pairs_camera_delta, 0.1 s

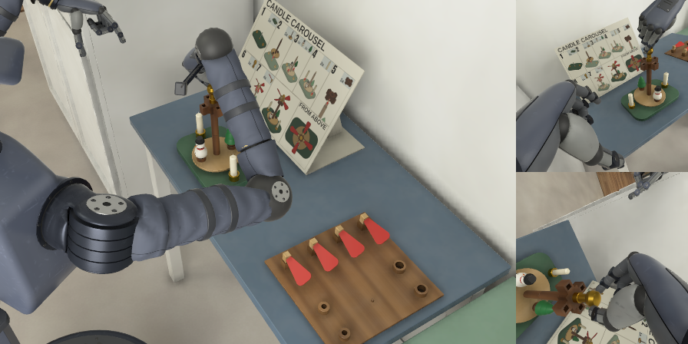R -110 -203 1376, 31 41 86, -72 -48 49, 13, tips 14 26 124, 16 61 126, 6 45 63, -10 43 56, -22 41 51. L -380 -311 1452, 28 87 40, -93 34 -9, 59, tips 15 3 125, 15 -97 125, 6 -44 74, -10 -40 66, -22 -39 60. Base. Camera 1838, -1 -71 -71

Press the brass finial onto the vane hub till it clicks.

R: position x=+0 y=-6 z=-7 rotation rx=+0.5 ry=+0.0 rz=+0.0 grip=+4 thumb thumb_x=+0 thumb_y=-3 thumb_z=+0 index index_x=-1 index_y=+3 index_z=+0 middle middle_x=+0 middle_y=+0 middle_z=+0 ring ring_x=+0 ring_y=+0 ring_z=+0 little little_x=+1 little_y=+0 little_z=+1 | L: position x=+0 y=+0 z=+0 grip=+1 thumb thumb_x=+0 thumb_y=+0 thumb_z=+0 middle middle_x=+0 middle_y=+0 middle_z=+0 ring ring_x=+0 ring_y=+0 ring_z=+0 little little_x=+0 little_y=+0 little_z=+0 | base forward=+0 left=+0 turn_left=+0.0
